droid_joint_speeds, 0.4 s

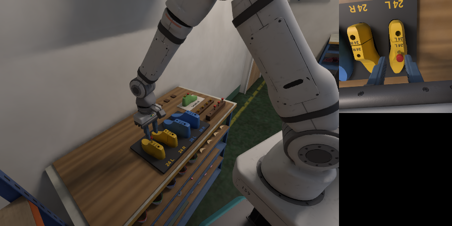R joints 56 30 113 0 37 13, 332 -402 139, 0 0 -100, 94 35 0, 33. Torso joints 574. Base. Camera 462 78 589, -34 -74 -58, -88 47 -8

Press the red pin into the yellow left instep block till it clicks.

[0.05, 0.05, 0.03, 0.00, -0.08, -0.06, 0.70, 0.000, 0.000, 0.000, 0.000]
